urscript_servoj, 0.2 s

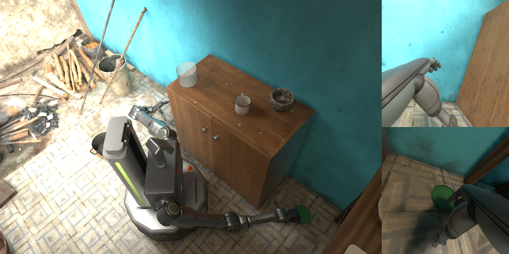R joints 52 5 40 15 -53 -4, 861 -146 43, -2 4 -100, 97 23 -1, 74, tips 18 -7 149, 18 118 149, 7 52 88, -12 48 78, -26 46 70. L joints -60 56 54 41 88 91, -5 783 201, 87 -37 -32, -49 -71 -52, 114, tips 18 37 133, 25 -146 133, 5 -146 133, -15 -148 130, -35 -143 106. Torso joints 19. Camera 362 -768 2018, -8 60 -80, 99 0 -10
servoj([0.9064, 0.0882, 0.6920, 0.2580, -0.9235, -0.0761]) # right
rq_move(90) # right
set_thumb([0.018, -0.007, 0.149]) # right
set_index([0.018, 0.118, 0.149]) # right
set_middle([0.007, 0.052, 0.088]) # right
set_ring([-0.012, 0.048, 0.078]) # right
set_little([-0.026, 0.046, 0.070]) # right
servoj([-1.0520, 0.9733, 0.9369, 0.7103, 1.5362, 1.5921]) # left
rq_move(0) # left
set_thumb([0.018, 0.037, 0.133]) # left
set_index([0.025, -0.146, 0.133]) # left
set_middle([0.005, -0.146, 0.133]) # left
set_ring([-0.015, -0.148, 0.130]) # left
set_little([-0.035, -0.143, 0.106]) # left
set_torso([0.019])

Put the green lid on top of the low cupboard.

servoj([0.9123, 0.0761, 0.6168, 0.2538, -0.8462, -0.0859]) # right
rq_move(100) # right
set_thumb([0.018, -0.004, 0.148]) # right
set_index([0.018, 0.115, 0.149]) # right
set_middle([0.008, 0.052, 0.089]) # right
set_ring([-0.012, 0.047, 0.078]) # right
set_little([-0.025, 0.047, 0.070]) # right
servoj([-1.0514, 0.9729, 0.9361, 0.7097, 1.5364, 1.5922]) # left
set_thumb([0.018, 0.036, 0.133]) # left
set_little([-0.034, -0.143, 0.106]) # left
